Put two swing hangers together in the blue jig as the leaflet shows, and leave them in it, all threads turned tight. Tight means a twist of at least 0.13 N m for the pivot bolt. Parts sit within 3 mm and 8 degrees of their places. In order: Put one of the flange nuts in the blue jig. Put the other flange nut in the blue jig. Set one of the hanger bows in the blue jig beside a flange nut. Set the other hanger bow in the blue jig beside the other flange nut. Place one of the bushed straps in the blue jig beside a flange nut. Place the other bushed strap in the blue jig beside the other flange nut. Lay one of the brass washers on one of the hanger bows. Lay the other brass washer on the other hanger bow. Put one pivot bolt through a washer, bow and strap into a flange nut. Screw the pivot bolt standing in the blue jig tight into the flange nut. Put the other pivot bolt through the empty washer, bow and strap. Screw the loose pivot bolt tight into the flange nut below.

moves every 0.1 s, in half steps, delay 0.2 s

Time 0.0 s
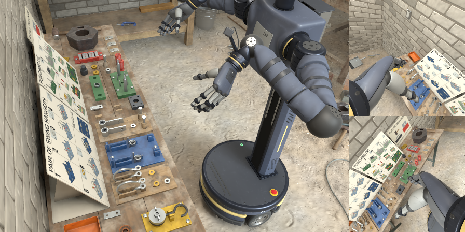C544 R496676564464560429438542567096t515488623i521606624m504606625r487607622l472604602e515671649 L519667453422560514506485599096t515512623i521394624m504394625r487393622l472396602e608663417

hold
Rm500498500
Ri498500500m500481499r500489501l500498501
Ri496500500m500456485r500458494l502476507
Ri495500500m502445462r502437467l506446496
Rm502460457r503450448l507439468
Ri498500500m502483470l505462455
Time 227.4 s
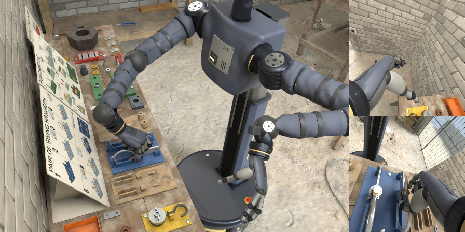C544 R469743455500600501600500493012t517528606i517566608m507544574r490540566l479539560e464692528 L542697373427561469451485586096t515512623i521394624m504394625r487393622l472396602e643656417

R498500501i501495500
Rt500496500i501495500
Rt500499500i500499500
R500500500498502501500t500503499i500498498m500500498r500500499l500500499
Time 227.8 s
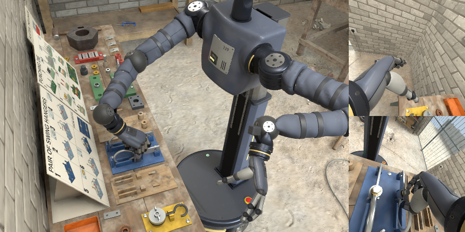C544 R469744455500600501600500492007t517531606i518561608m507544574r490540566l479539560e464692528 L542697373427561469451485586096t515512623i521394624m504394625r487393622l472396602e643656417

R498500501500504500500t501507498i501495497m500500497r500500497l500500497
R498500501500514500500t501507497i501494496m500500497l501500497
R498500501500530500500t501507497i501492496m500500497r500500497
R497500500498562501500m500500497r500500497l501501498e470522566
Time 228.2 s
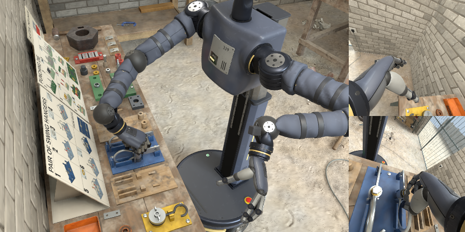C544 R469744455500600501600500490006t517531606i518560608m507544572r490540564l479539558e463692528 L542697372427561469451484586096t515512623i521394624m504394625r487393622l472396602e643656417

R496500501498592501500m500500497r500500497l500500498
R495500504499606498500m500500497r500500497l500500498
R497500502499606498500m500500497r500500497l500500498
R498500501497602500500e498540572
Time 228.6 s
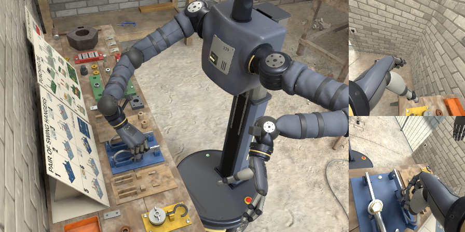C544 R468744455499600501582502442005t518532606i518560608m507544568r490540561l479540555e458696541 L542697372427561469451484586096t515512623i521394624m504394625r487393622l472396602e643656417

R500500503497602500500m500500497r500501498l500501498e527572552
R500500503498604501500e542578531
R497500502498604501500
R498500501498604501500m500501498r499501499l500501499
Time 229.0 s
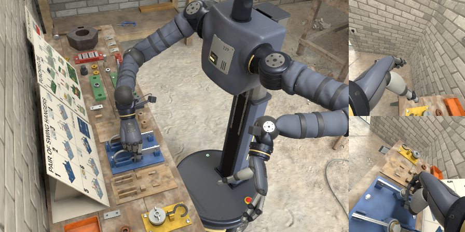C544 R468744456500600500519500402005t518532606i518560608m507544565r491540558l479540552e459706556 L542697372427561469451484586096t515512623i521394624m504394625r487393622l472396602e643656417

R500500503500608500500
R501500502500592500500e532524460
R500498500501550502500t499506497r500501499
hold
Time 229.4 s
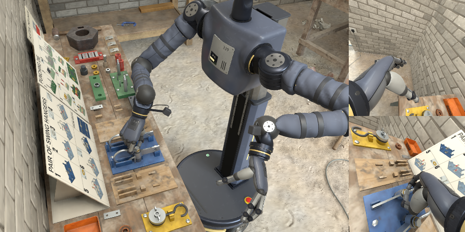C544 R468744456501600500446500416005t518532606i518560608m507545563r490541557l478541551e467717555 L542697372427561469451485586096t515512623i521394624m504394625r487393622l472396602e643656417

hold
hold
hold
hold
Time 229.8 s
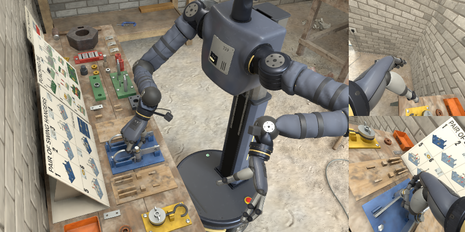C544 R468744456500600500435500424005t518532606i518560608m507545563r490542556l478542551e469718551 L542697373427561469451485586096t515512623i521394624m504394625r487393622l472396602e643656417

hold
Rr500501499
R500500500500498500500t500503498i501496498
R500500500500494500500t500499500i500501500r500499500
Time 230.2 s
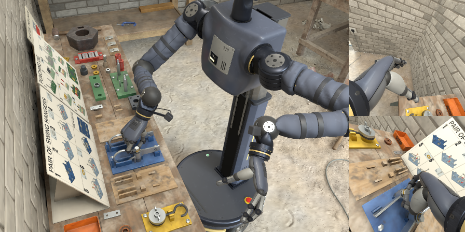C544 R468744456500600500435500424005t518532606i518560608m507545563r490542556l478542551e469718551 L542697372427561469451484586096t515512623i521394624m504394625r487393622l472396602e643656417

R500500500500482500500t500498500i500502500r500499500
R500500500500466500500t500497500i500503500
R500500500500436500500t500496501i500504500
R498502501502408499500t499494501i499506500m500499503r500499502l500499501
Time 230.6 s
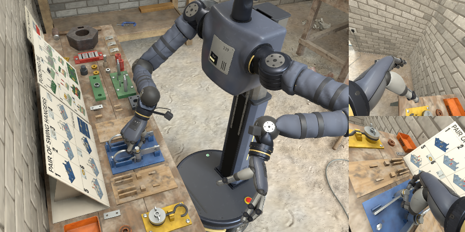C544 R468744456500600500443500418008t518531606i518562608m507545563r490542556l478542551e468717552 L542697372427561469451484586096t515512623i521394624m504394625r487393622l472396602e643656417

R497500500500398497500t499496500m500499506r500499506l500499503
R499500498499398498500r500499505l500499503
R500498497499400498500m500500506l501499506
R503500498499400498500m499500506r500500502
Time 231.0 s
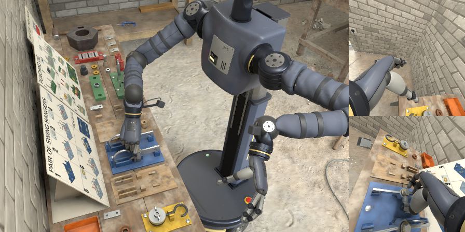C544 R468744456499600501505501400016t517525607i517568608m507544567r490541560l478540553e461711557 L542696373427561469451485586096t515512623i521394624m504394625r487393622l472396602e643656417

R503500498500396497500r500500502l501499504
R504500499502394499500r500500502l500500502
R503498500500394500500m500500501r500500502l500500501
R503500500500396500500r500500502
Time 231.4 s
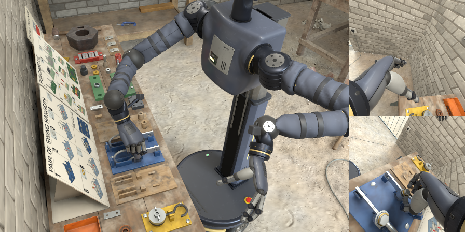C544 R468744455499600501572501430016t517525606i517568608m506544573r490540563l479539559e459703549 L542696373427561469451485586096t515512623i521394624m504394625r487393622l472396602e643656417

R503498500502430499500r500500502
R503498500502470499500
hold
hold
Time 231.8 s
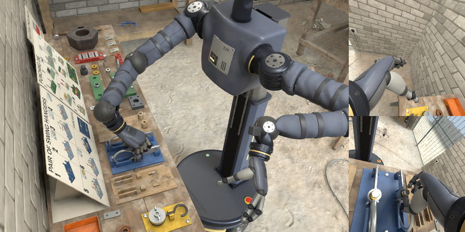C544 R469744455500600500599500483016t517525606i517569608m506544574r490540565l479539559e463696531 L542697372427561469451484586096t515512623i521394624m504394625r487393622l472396602e643656417

hold
hold
R500500497t501505500i501495500
R499500498498502501500
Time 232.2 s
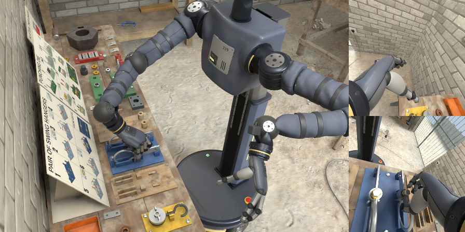C544 R469744455500600500599500484016t517525606i517569608m506544574r490540566l479539559e464695530 L542696373427561469451485586096t515512623i521394624m504394625r487393622l472396602e643656417

Rt500504500i500495500
R498500501500502500500t500502500i500495500
R500500500i501495500
R502500499500504500500t500502500i501494500
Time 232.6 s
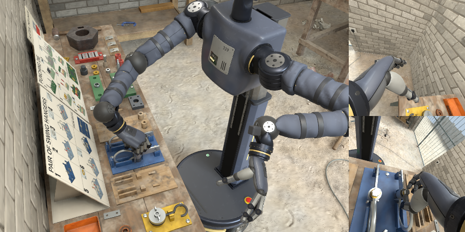C544 R468744455499600500599500483009t518530606i518563608m506544574r490540566l479539559e463695531 L542697372427561469451485586096t515512623i521394624m504394625r487393622l472396602e643656417

R500500500500516500500t500503500i500500499
R498500501500532500500t500501499i500498498
R497502502500562500500t501503498i501495497m500500498r500500498l500500499
R497502502500590500500t501506496i502492496m500500497r500500497l500500497
